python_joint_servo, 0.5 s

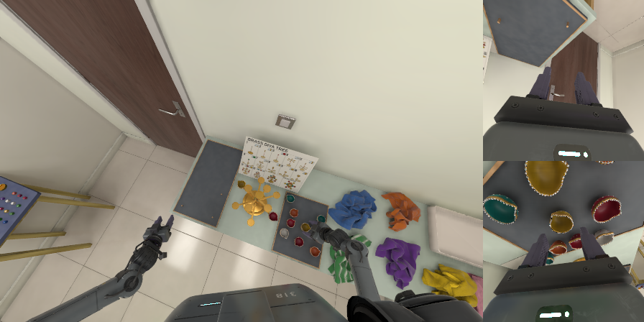R joints -33 13 23 78 -45 -30 -26, 153 -384 84, 22 22 -95, -71 70 0, 62. L joints -17 68 -63 110 38 -28 58, 273 361 240, 67 0 -74, 0 100 0, 47. Torso joints 771. Base. Head -6 69. Camera 216 -6 1079, 36 -4 -93, -10 -99 0
right.servo_j([-0.582, 0.227, 0.400, 1.368, -0.782, -0.518, -0.460])
right.gripper.move(0.062)
left.servo_j([-0.292, 1.181, -1.096, 1.924, 0.661, -0.483, 1.015])
left.gripper.move(0.047)
torso.move(0.771)
base.move(0.000, 0.000, 0.000)
head.move(-0.101, 1.200)

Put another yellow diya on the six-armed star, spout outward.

right.servo_j([-0.525, 0.232, 0.369, 1.241, -0.724, -0.471, -0.514])
head.move(-0.098, 1.200)
